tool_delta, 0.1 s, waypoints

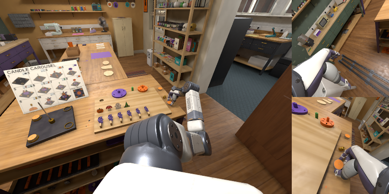R 182 557 668, -26 97 -4, -23 -2 97, 21, tips 15 22 125, 15 72 125, 7 43 74, -10 40 66, -22 39 60. L -549 330 -314, 0 100 0, 99 0 -16, 96, tips 15 12 123, 21 -106 124, 4 -106 125, -13 -107 122, -28 -104 102. Base. Head -81 37. Camera 577, 0 61 80, 100 0 0

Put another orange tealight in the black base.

R500500500499500500484t500510498i501489498m500500497r500500497l501500498 B499500500 E505500
